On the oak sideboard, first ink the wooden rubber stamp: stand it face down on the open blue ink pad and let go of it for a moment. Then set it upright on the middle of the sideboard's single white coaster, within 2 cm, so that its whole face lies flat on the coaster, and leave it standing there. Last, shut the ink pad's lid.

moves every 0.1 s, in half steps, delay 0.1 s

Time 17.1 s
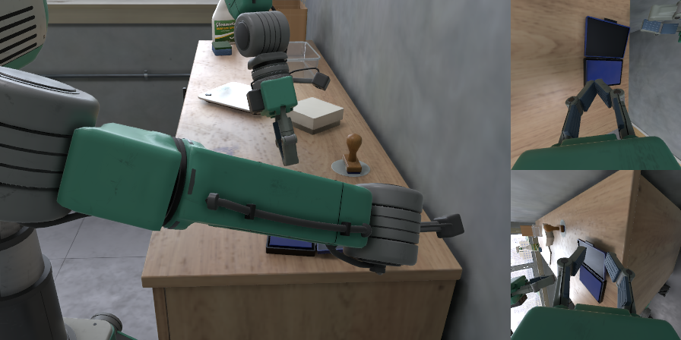C527 R547602395522560577484580442033e457537335 L516592433523586454515450415000e469487510

L430508413466486500500
L441524428468486502500
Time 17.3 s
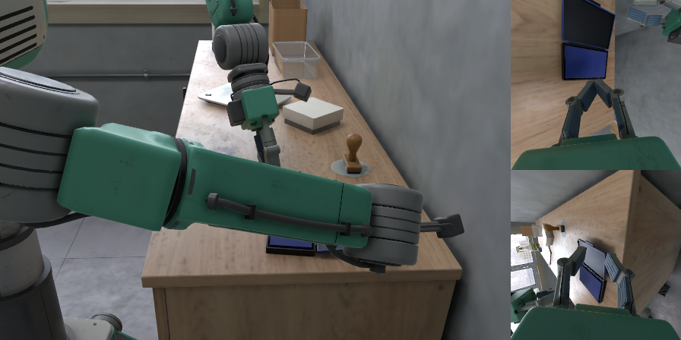C527 R547602395522560577484580442033e457537335 L509593423526580445520440422000e466484501

L454540447470488502500e500540438
L474546472476490502500e511552463
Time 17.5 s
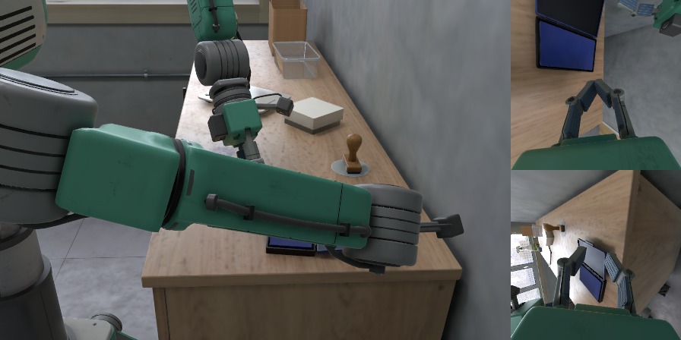C527 R547602394522560577484580442033e457537335 L503597415528574438524432430000e464484492

L489540493482494501500e517550487
L498522502e516536501
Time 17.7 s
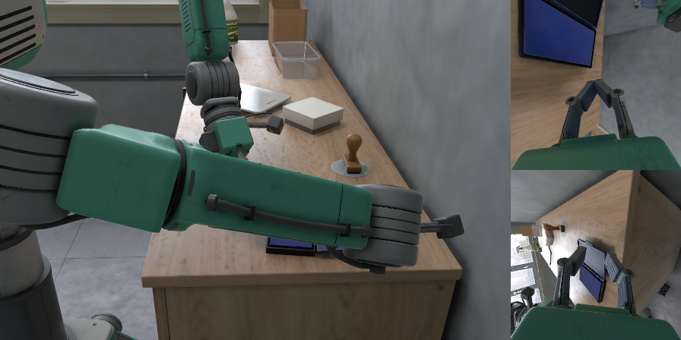C527 R547602394522560577484580442033e457537335 L501602413530569434527427437000e464489487

Le508516503
L498494502500500498500
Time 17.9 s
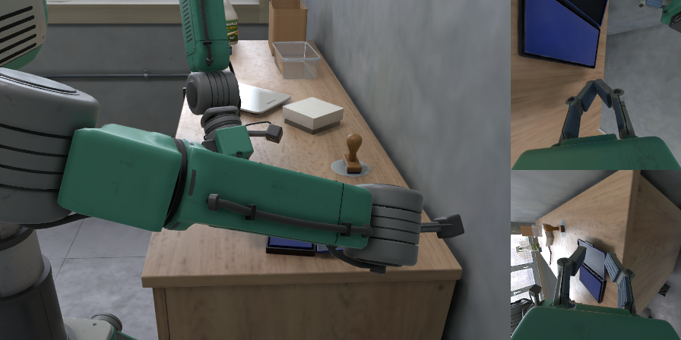C527 R547602395522560577484580442033e457537335 L501604413530567432527426439000e466493486

hold
hold
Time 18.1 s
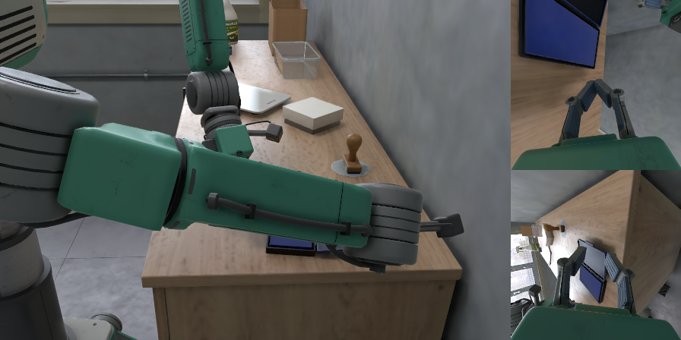C527 R547602395522560577484580442033e457537335 L501604413530567432527426439000e466492486

R496512504 L504514500
R496528506 L508530499e523546514
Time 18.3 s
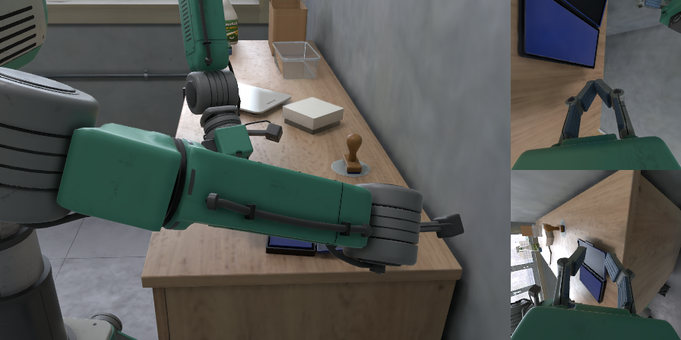C527 R547602395522560577484580442033e457537335 L501604413531567432527426439000e465492486

R499538512 L510538499e528554524
R501532516500502500500 L514534501
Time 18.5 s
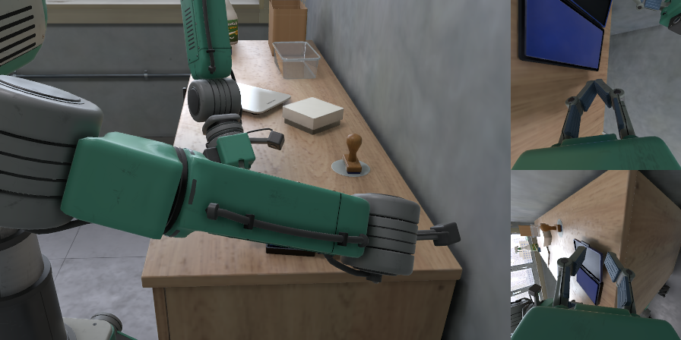C527 R547606395522560577484580442033e458539336 L502608413530567432527426439000e467496486

R498518524 L514522501
R498502530 L512510501
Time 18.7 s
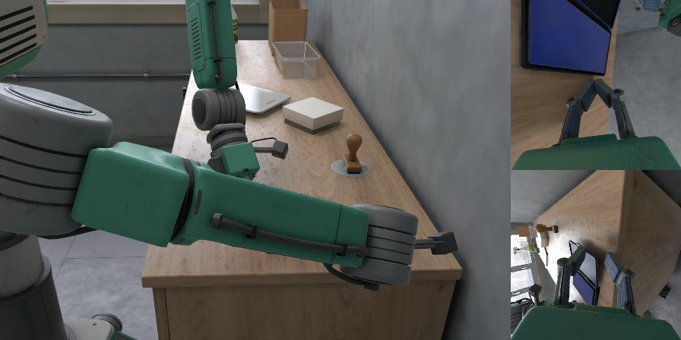C527 R547610397522560577483580442033e458542339 L504612412530567432527426439000e469501488

R500496532
R500494528
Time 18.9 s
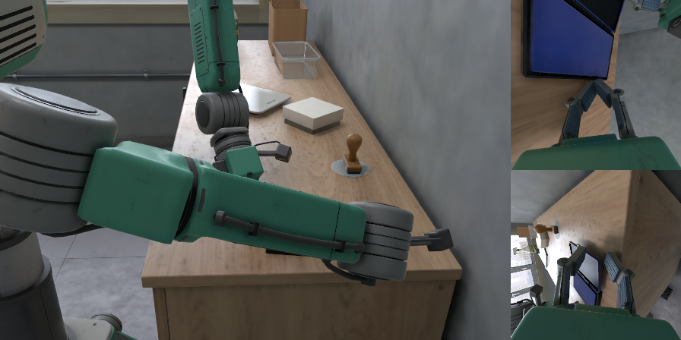C527 R547610400522560577484580442033e459543340 L506613412530567432527426439000e470503489

R495484518500498500500
R493472509500496500500
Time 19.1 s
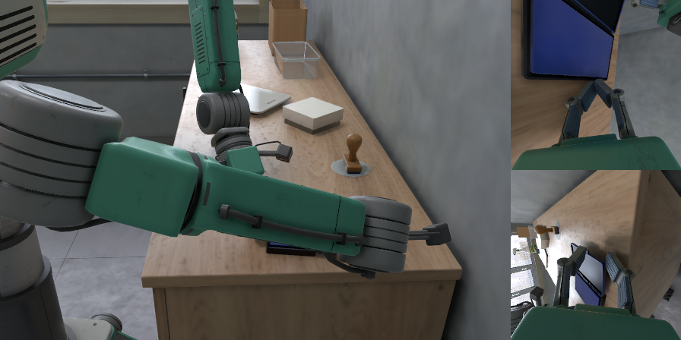C527 R547610403522560577484580442033e459543342 L506613412530567432527426439000e470503489

R490464503500496500500
R486464503500494500500
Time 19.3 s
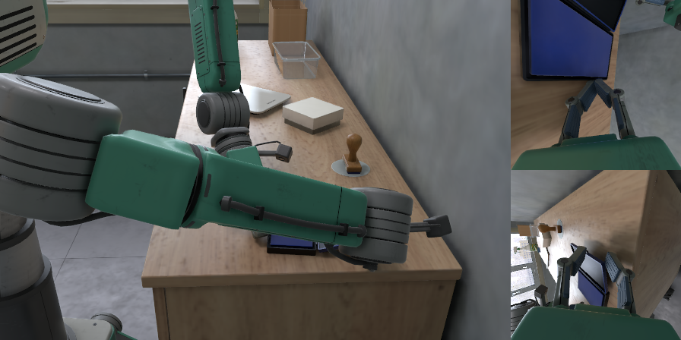C527 R547607403521560577485580442033e459541341 L506613412530567432527426439000e470503489

R482462503500492500500
R480464505498490500500e498488494
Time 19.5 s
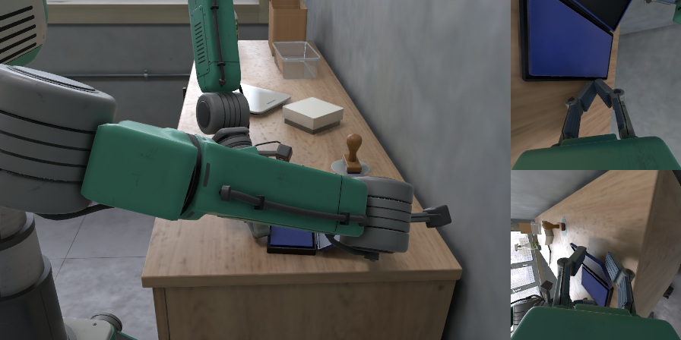C527 R546603403519560578486580442033e459539340 L506613412530567432527426439000e470503489

R476466506498490500500 L498496502
R474470506496490502500
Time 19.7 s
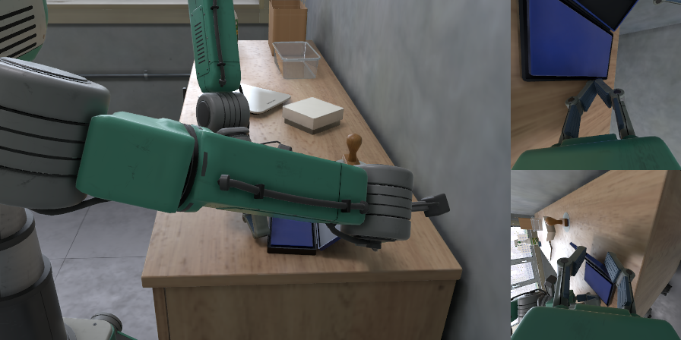C527 R544600404516561578488580441033e459536338 L506613412530567432527426439000e470503489

R472474506494490502500
R471478510490490501500
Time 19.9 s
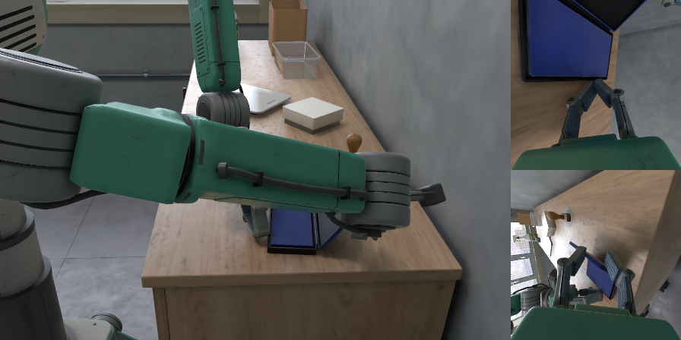C527 R541597404512562577490578438033e458533336 L506613412530567432527426439000e470503489

R469482512484492501500
R471482512478494504500
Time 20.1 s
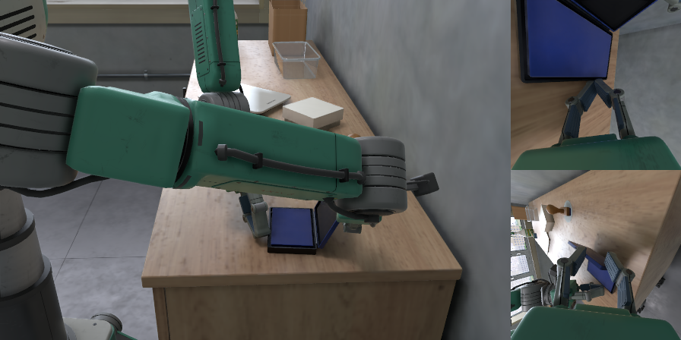C527 R538595405510565575492576435033e458531335 L506613412530567432527426439000e470503489

R471484512476496504500
R471486514474498504500
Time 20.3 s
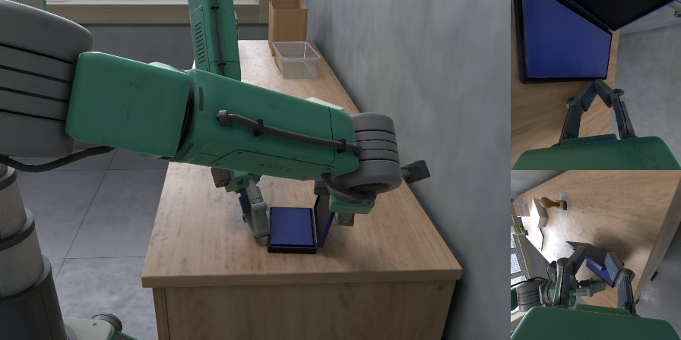C527 R536594406508571570492570429033e458525335 L506613412530567432527426439000e470503489

R469490514470498504500
R471494514466498504500
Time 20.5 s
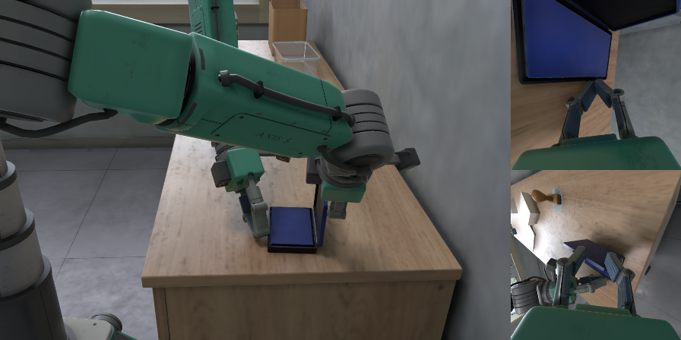C527 R533593407507578563491563423033e459519337 L506613412530567432527426439000e470503489

R471500516462498505500
R473504514462498503500 L496494502
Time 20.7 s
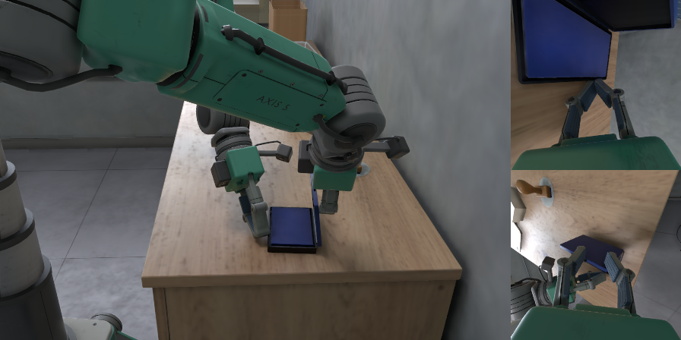C527 R530593408505585553491553416033e459512340 L506613412530567432527426439000e470503489

R473506514462500503500e511458563 L490486503
R473508514462500505500 L478472504500500500540
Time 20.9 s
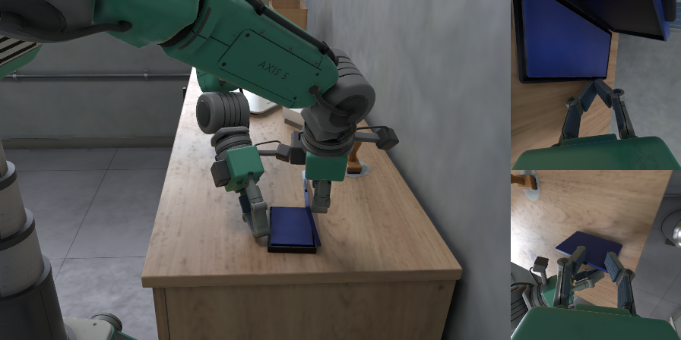C527 R527594410504591540491541409033e461506346 L505612413530567432527426439000e470503489

R471512512462500505500 L462458505500500500540
R469514512462500505500 L446448506500500500540
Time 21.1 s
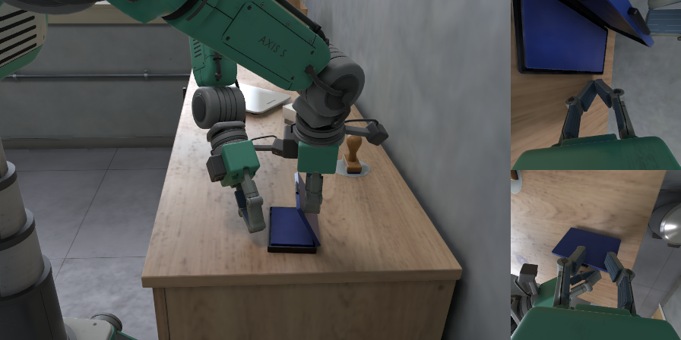C527 R525595411502596528490528404033e461501353 L503609413530567432527426439000e469500489

R467520512462500503500 L430444505500500500540e475440494
R465522511466500502467 L420444506500500500540e474442498
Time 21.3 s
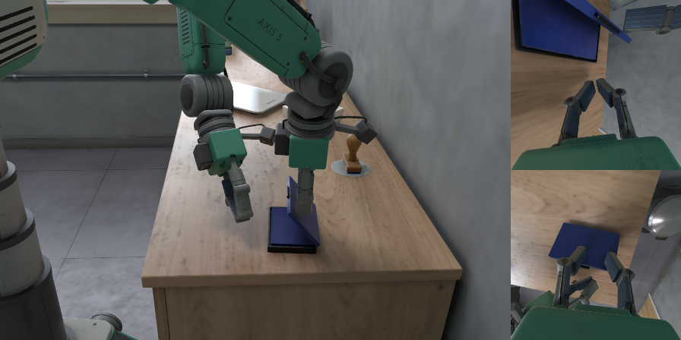C527 R521598412501599514490514402033e462498361 L497604413531567432527426439016e466494487

R463528509478500502500 L416446508500500500538e476448506
R462530507488500501500 L416448508e474450508
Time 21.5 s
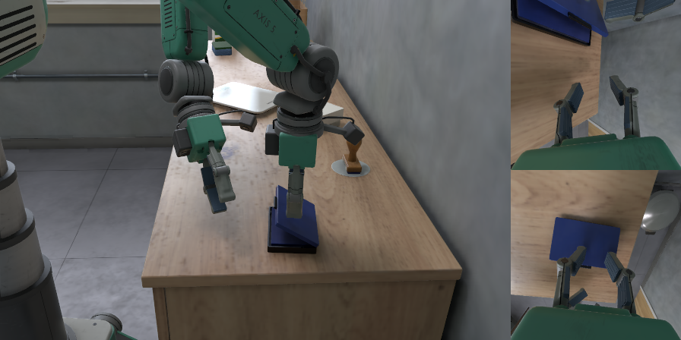C527 R518601413500600503490503401033e462495370 L488598414531567432527426439049e463487486

R470528506 L422450506e474454508
R476526508 L430456505e481464511
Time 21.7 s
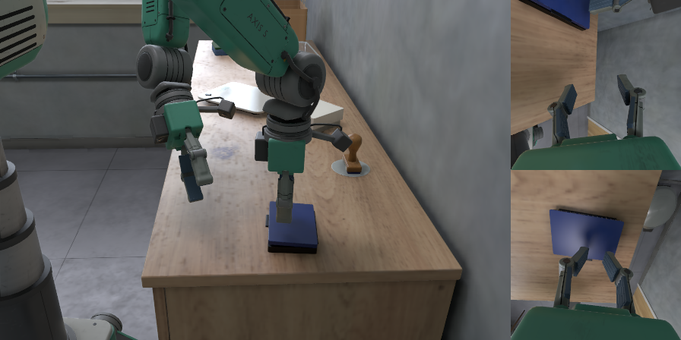C527 R514604414500600499490499401016e462495373 L479593415531567432527426439066e460481486

R482522503 L446466504
R490518503 L464476503
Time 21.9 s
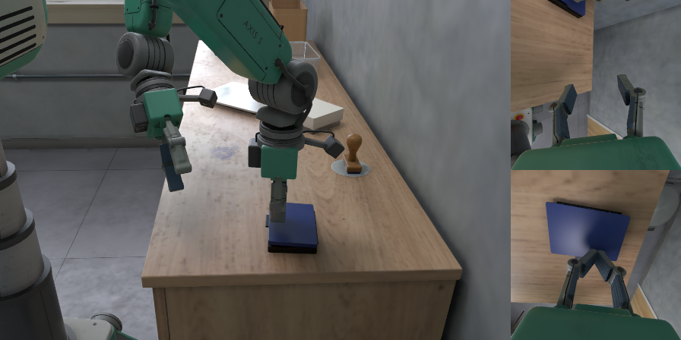C527 R512607414500600500489500401000e462496374 L473589415531567432527426439066e457476487

R494516502 L482486501
R496514502
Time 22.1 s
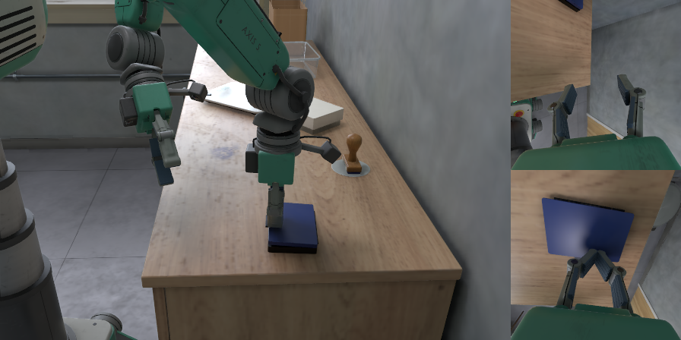C527 R511609414500600500490500401000e463497375 L469587416531567432527426439066e455473487

R496508502 L498496502
hold
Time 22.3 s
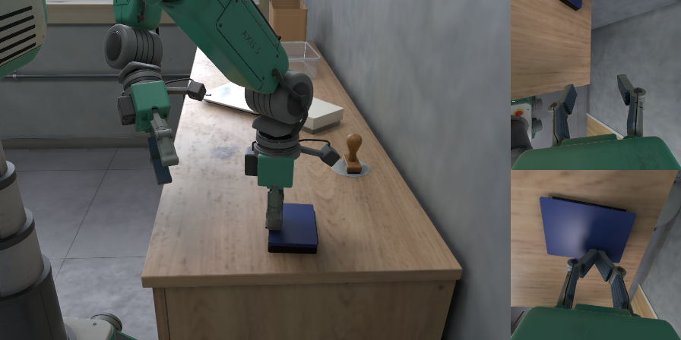C527 R511610414500600500490500401000e463498375 L469587416531567432527426439066e454473487

hold
hold
R496488502
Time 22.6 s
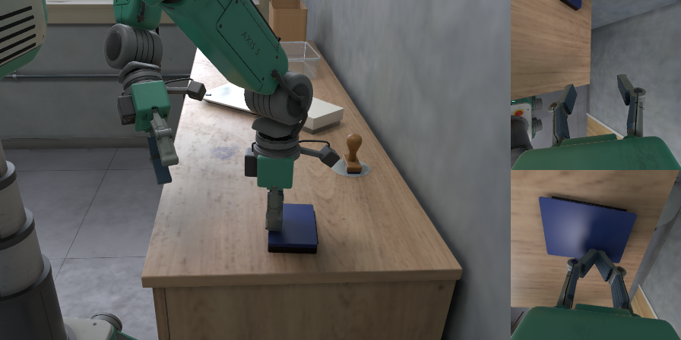C527 R511610414500600500490500401000e463498375 L469587416531567432527426439066e455473487

R496470502
R496446502
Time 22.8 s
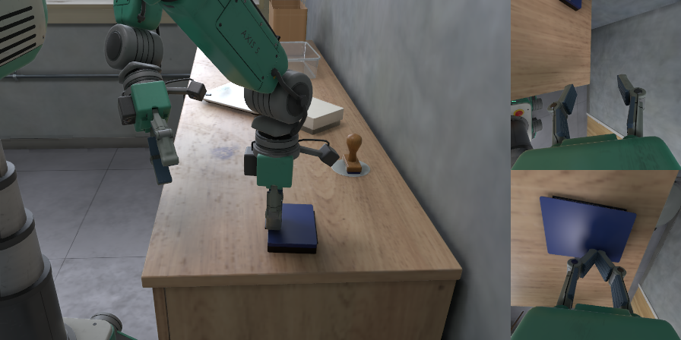C527 R511609415500600500490500401000e463497375 L469587416530567432527426439066e455473487

R492428503500500500540e487462481
R482416497500500500540
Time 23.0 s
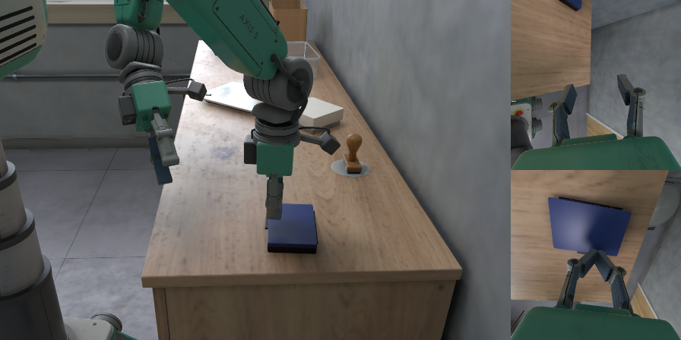C527 R511603415500600500490500401000e461494375 L469587416530567432527426439066e455473487

R473412494500500500540 L498498500
R467414492500500502540
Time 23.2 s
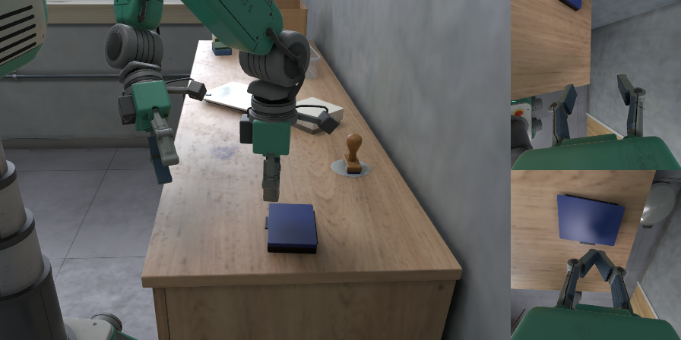C527 R509594414500600500490500401000e459488372 L469587416530567432527426439066e455473487

R467422492500500502540
R473442494500500500540
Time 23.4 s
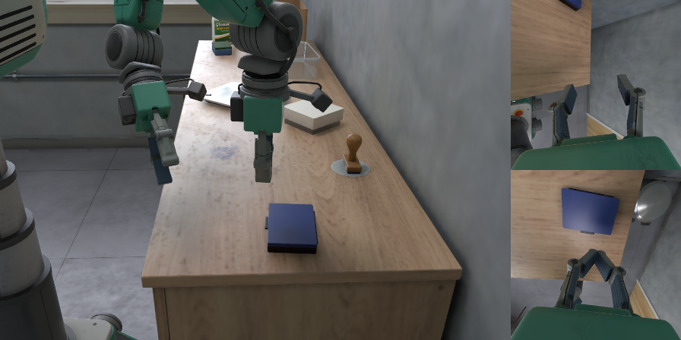C527 R506586413500600500489500401000e455480370 L469587416530567432527426439066e455473487

R482460497500500500540
R492480499500500502540
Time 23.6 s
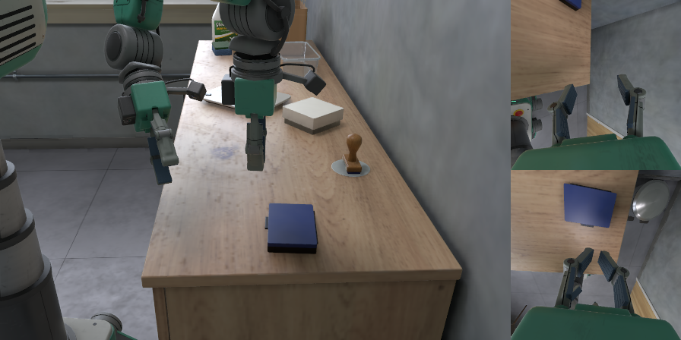C527 R503580412500600500490500401023e452475368 L469587415531567432527426439066e455473487

R498492500498500502540
R498498502498500500529
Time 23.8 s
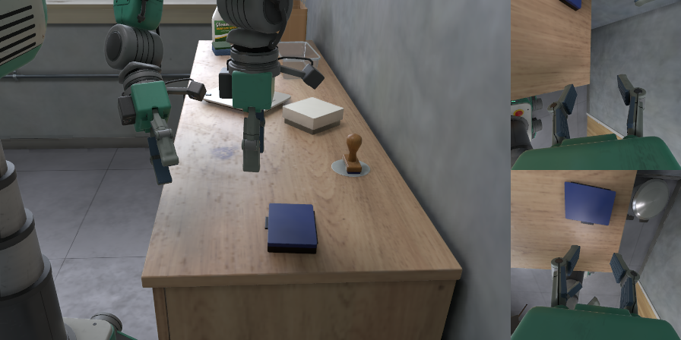C527 R503579412500600500490500401055e451473367 L469587415531567432527426439066e455473487

hold
hold
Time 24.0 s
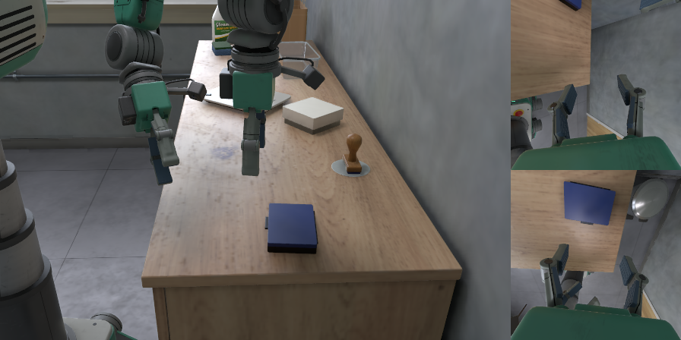C527 R503579412500600500490500401080e451474368 L469587415530567432527426439066e455473487

hold
hold
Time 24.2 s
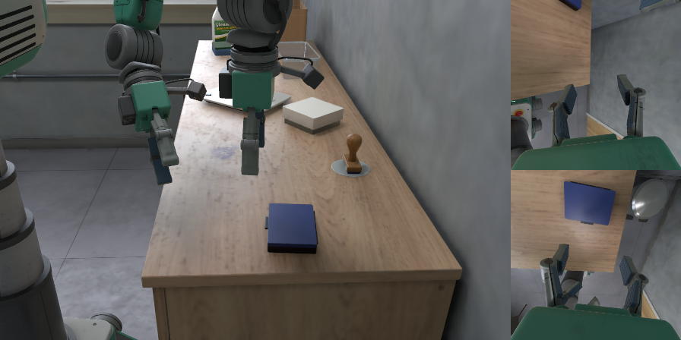C527 R503579412500600499490499401080e451473368 L469587415531567432527426439066e455473487

hold
hold
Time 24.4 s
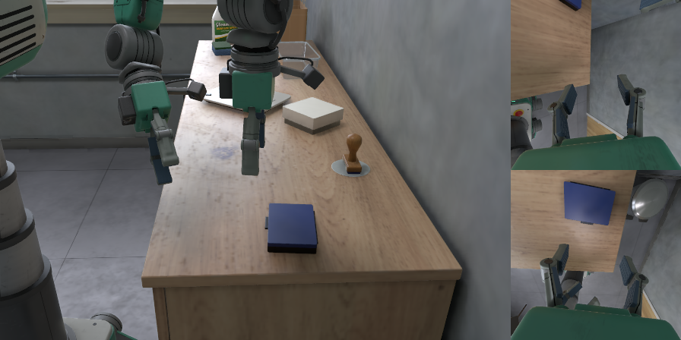C527 R503579412500600499490499401080e451473368 L469587415531567432527426439066e455473487

R498498502
hold
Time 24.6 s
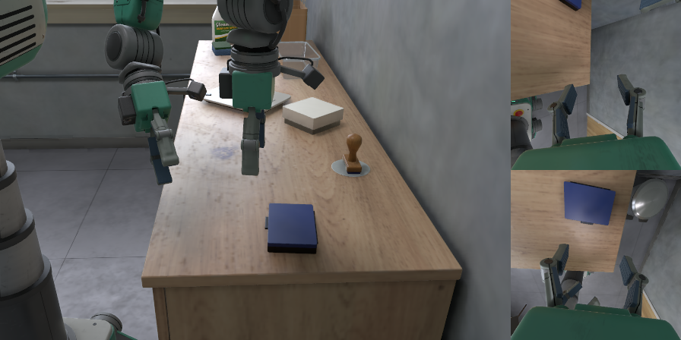C527 R503579412500600499490499401080e451473368 L469587415531567432527426439066e455473487

hold
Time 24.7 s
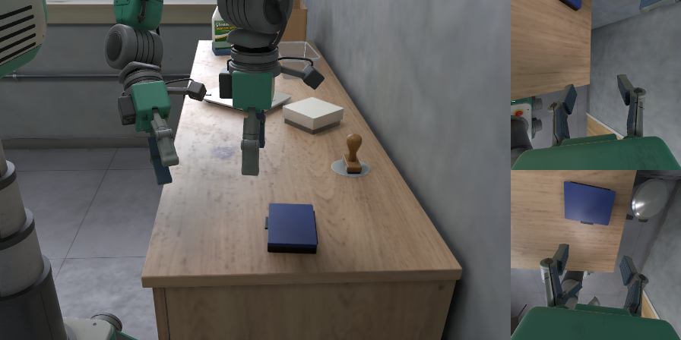C527 R503579412500600499490499401080e451474368 L469587415531567432527426439066e455473487

hold
hold
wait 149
done
